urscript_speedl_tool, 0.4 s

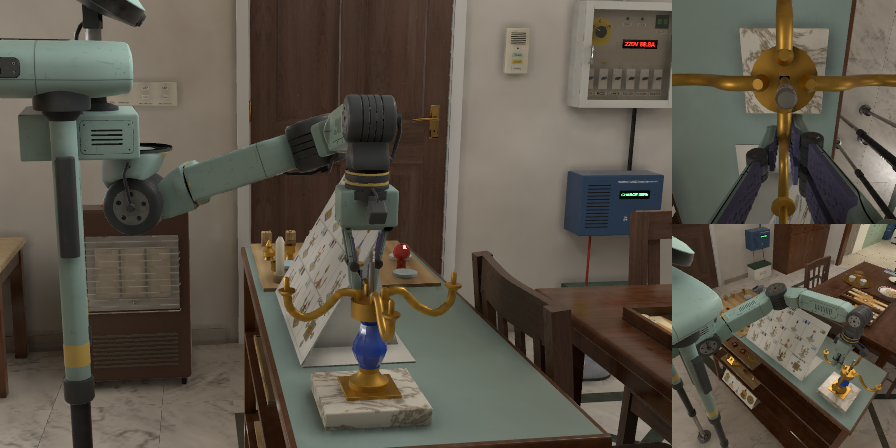R 47 347 1199, -1 100 2, -99 0 -17, 11. Base. Camera 515, 0 21 98, 100 -2 0

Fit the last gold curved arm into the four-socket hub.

speedl(in_tool([0.000, 0.000, 0.004, -0.02, -0.01, 0.00]), a=5)
rq_move(147)
set_base([0.000, 0.000, 0.000])
